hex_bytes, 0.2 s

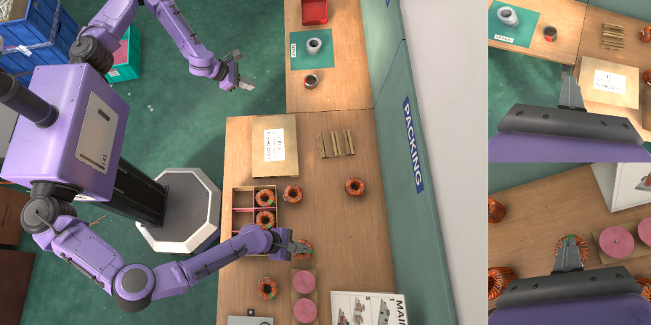R 11 1097 107, 69 72 -8, -11 0 -99, 1. L -140 988 664, 64 77 2, 3 0 -100, 0. Base. Camera 1165, -15 92 35, 99 16 0

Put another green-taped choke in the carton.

8F379D68D800800800EA2800800800800800800FFF800800800
